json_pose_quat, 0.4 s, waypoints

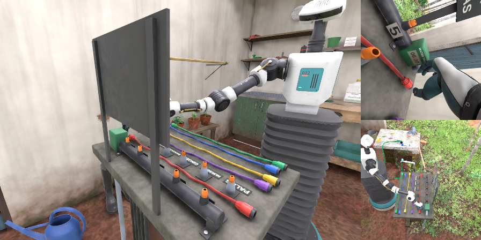R 548 -734 63, 0 -59 -81, 95 -25 18, 46, tips 15 17 124, 24 77 125, 6 77 125, -10 40 67, -22 39 59. Base. Camera 1090 -98 358, -81 -51 -29, -54 84 2
{"arm": {"position": [0.548, -0.734, 0.063], "rotation": [0.250, 0.768, 0.560, -0.184], "gripper": 0.046, "thumb": [0.015, 0.017, 0.124], "index": [0.024, 0.077, 0.125], "middle": [0.006, 0.077, 0.125], "ring": [-0.010, 0.040, 0.067], "little": [-0.022, 0.039, 0.059]}, "base": [0.000, 0.000, 0.000]}

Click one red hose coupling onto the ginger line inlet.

{"arm": {"position": [0.547, -0.736, 0.061], "rotation": [0.249, 0.768, 0.560, -0.185], "thumb": [0.015, 0.016, 0.125], "index": [0.024, 0.077, 0.126], "ring": [-0.010, 0.040, 0.066], "little": [-0.021, 0.039, 0.059]}}
